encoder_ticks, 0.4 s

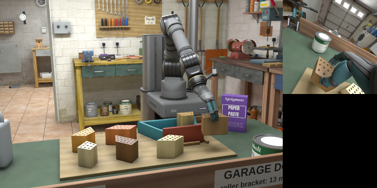R joints 32 29 24 96 8 20 -2, 593 -55 985, 5 29 -96, 97 -24 -2, 43, tips 12 11 104, 17 66 105, 4 67 105. Torso joints 569. Base. Camera 1501 -549 1286, -95 25 -21, 25 97 -1
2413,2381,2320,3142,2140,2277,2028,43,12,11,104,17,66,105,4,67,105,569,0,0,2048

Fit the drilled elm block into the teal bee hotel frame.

2183,2268,2075,3206,2013,2273,2396,29,14,32,100,17,53,103,4,60,104,569,0,0,2048
